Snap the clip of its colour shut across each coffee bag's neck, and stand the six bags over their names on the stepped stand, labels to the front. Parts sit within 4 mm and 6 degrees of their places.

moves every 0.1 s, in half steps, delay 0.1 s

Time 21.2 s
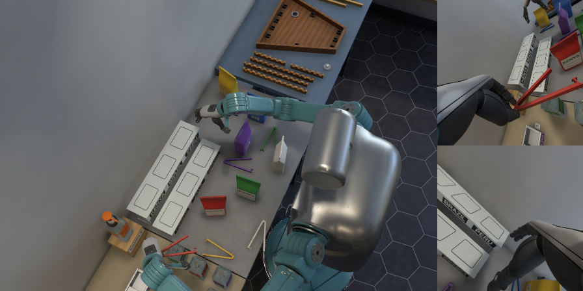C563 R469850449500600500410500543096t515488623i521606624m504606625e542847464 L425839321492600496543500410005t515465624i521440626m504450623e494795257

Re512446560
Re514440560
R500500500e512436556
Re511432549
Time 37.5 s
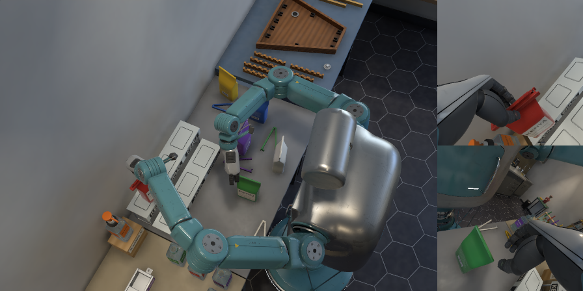C563 R490855398500600501503501400028t516526625i521568626m504568625e535817473 L411818385501600500584500445011t515467624i521442626m504441625e472773312

L464534502500482500500e495510532
L476536502500488500500
L488534501
L496526500
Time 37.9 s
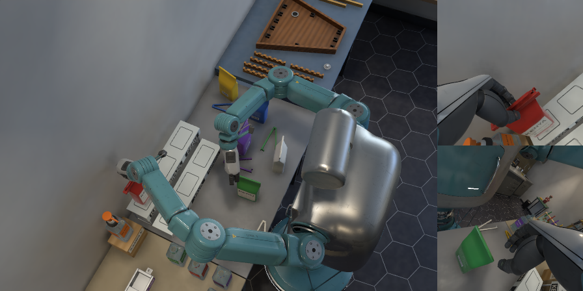C563 R490855399500600501503501400028t516526625i521568626m504568625e535817473 L404825385501600500590499456011t515467624i521442626m504441625e471775317

L500514500
hold
hold
hold
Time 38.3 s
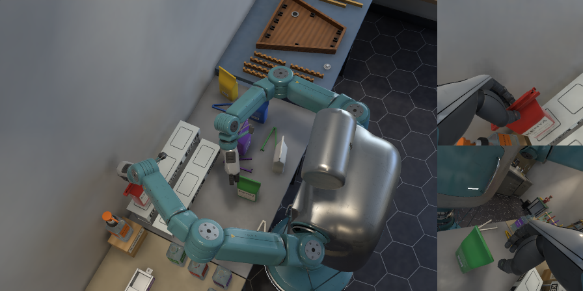C563 R490855398500600501503501400028t516526625i521568626m504568625e535817473 L404828385500600500590500456011t515467624i521442626m504441625e471776317

L500502500
L498506500502498500500
L498514500
L498518498504500498500
L498518498
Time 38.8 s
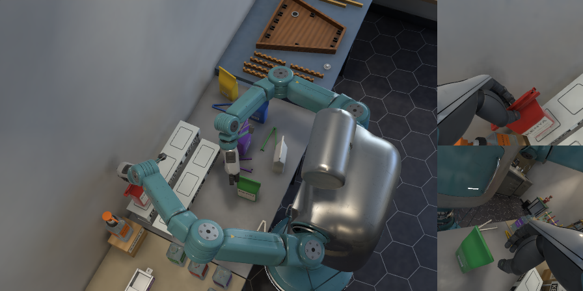C563 R490855399500600501503501400028t516526625i521568626m504568625e535817473 L404831385501600501590500456011t515467624i521442626m504441625e470777316

L500514500
L502510502
L502508502
L502508500
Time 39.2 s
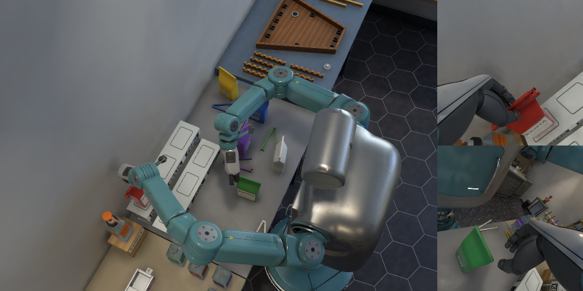C563 R490855399500600501503501400028t516526625i521568626m504568625e535817473 L404833385501600502590500456011t515467624i521442626m504441625e470779316

L502508500
hold
hold
hold
R503496508500502500500t499501500i500498500m500499501 Lt501490497i500507498m500503499
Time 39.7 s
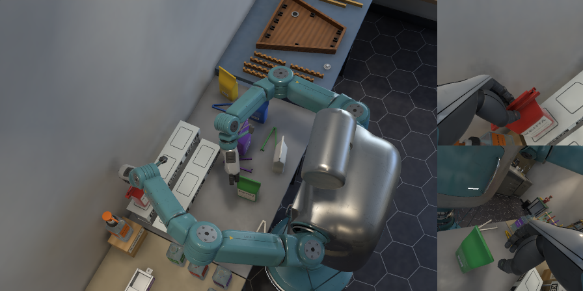C563 R490855399500600501503501400028t516526625i521568626m504568625e535817473 L404834385501600502590500456011t515467624i521442626m504441625e470779316

R506494521500504500500t500510498i500493499m500498500 Lt501500500i500501500m500501500
R512488539500506500500t500503500i500497500 Lt500501500i500499500m500499500
R518482560500510500500t500506499i500495499m500498499 Lt500502500i500498500m500498500
R524476581500512500500t501514496i500490497m500494498e555484554 Lt500501500i500498500m500497500
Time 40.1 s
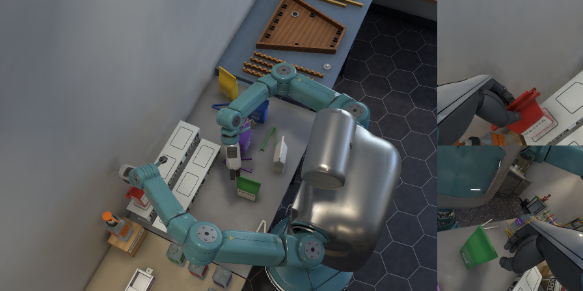C563 R492853406499600501499501400019t515531624i521563625m505566625e540816478 L404834385501600502590500456015t515470625i521440626m504440626e469779316

R528474597500514498500t500501500i500499500m499500500e568482559 Lt500502500i500497500m500497500
R531476606500516498500t500495501i500504501m500499501e580486561 L502494500t500506500i500492500m500493500
R531478610500518500500e585490555 L500486500t500505500
R531480610500518500500e584490547 L500470500
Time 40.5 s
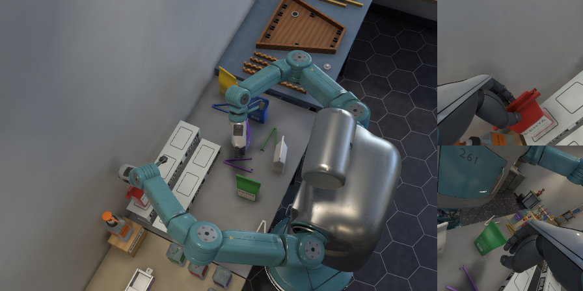C563 R499848427499600500487500401018t516531624i521563625m504565625e556813491 L404833385501600502590500456025t515474625i521434626m504434626e470778316

R533482612500516498500i500501500e582490539 L500456500
R533488612500516498500e581492532 L500450500
R533494612500518498500e580492526 L500452500
R531502612500518500500 L500466500
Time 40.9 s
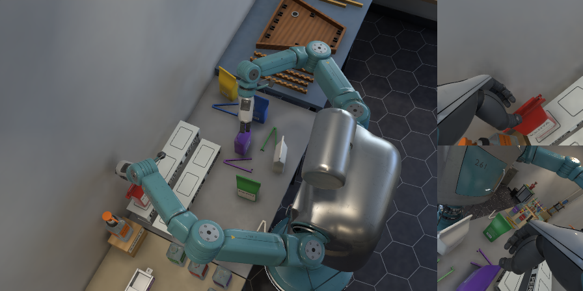C563 R505845450500600500475500403020t515529624i521564625m504564625e573812498 L404824385501600502590500456028t515475625i521431626m504432626e471775316

R531508612500518500500 L498476500
R533516610500516498500 L500490500
R531522610502516498500 L500496500
R530526604502516500500
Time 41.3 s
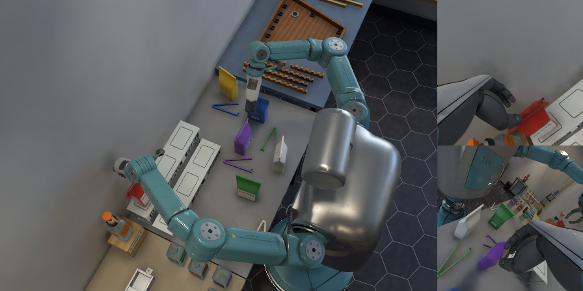C563 R512848473500600500463500407020t515529624i521564625m504564625e587812500 L404821385501600502590500456028t515475625i521431626m504432626e471774317

R527526591502514500500
R521532569500510500500
R513538546500508498500
R506536523
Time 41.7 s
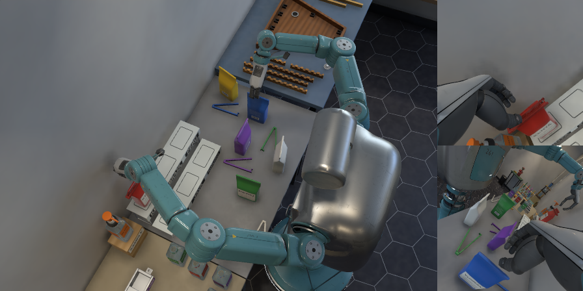C563 R516854488500600499456500410020t515529624i521564625m504564625e593813500 L404821385501600502590500456028t515475625i521431626m504432626e471775317

R501528508502502500500
R500514502
hold
hold
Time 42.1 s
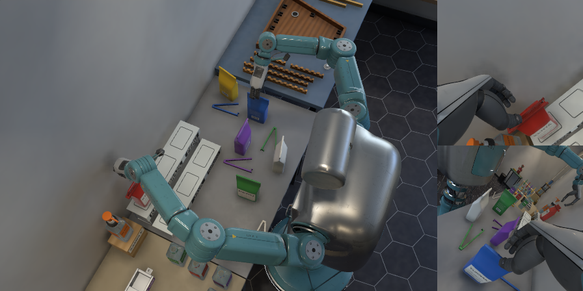C563 R517858490500600500455500411020t515529624i521564625m504564625e593814500 L404821385501600502590500456028t515475625i521431626m504432626e471775317

hold
R498506500
R498514502e500496500
R498524502
R500528502500498500500
R500526500
